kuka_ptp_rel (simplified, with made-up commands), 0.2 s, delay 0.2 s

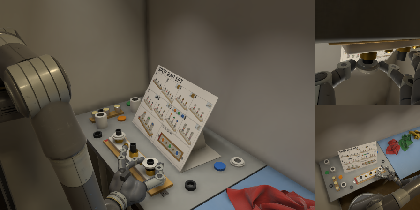R joints 83 83 8 98 -85 -99 -57, 405 -261 74, 84 54 0, -54 84 0, 48, tips 0 -37 176, 30 98 175, 0 35 178, -30 99 175. Torso joints 870. Camera 76 -922 664, 43 78 -45, 87 -49 -2

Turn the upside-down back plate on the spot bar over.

PTP_REL {A1 0.07, A2 -1.27, A3 0.10, A4 1.17, A5 0.09, A6 0.04, A7 0.11}
GRIP(31.3)
SET_ring({ring_x 0.0, ring_y -2.8, ring_z 1.2})
